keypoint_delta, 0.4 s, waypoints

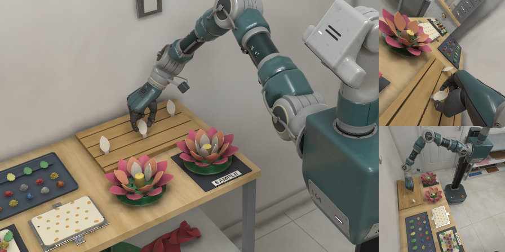R -189 975 1417, -9 99 9, -84 -3 -55, 14, tips 15 27 124, 15 68 126, 6 45 64, -10 42 57, -22 41 52. Base. Camera 1035, -3 57 82, 100 5 0

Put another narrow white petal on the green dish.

R503434494483499491509499504t501507498i501494499m500500500r500500500l501499501 B500500500
